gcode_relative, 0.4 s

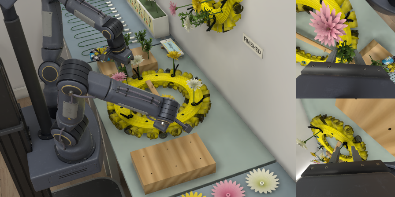R 409 -270 104, 19 64 -74, -73 -41 -54, 37. L 349 78 124, 12 7 -99, -49 87 1, 49. Base. Camera 59 -1425 1136, 19 77 -61, 94 -31 -10

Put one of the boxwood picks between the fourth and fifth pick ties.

T2 G91 G1 X0.0 Y0.0 Z0.0 A0.0 B0.0 C0.0 S66.5
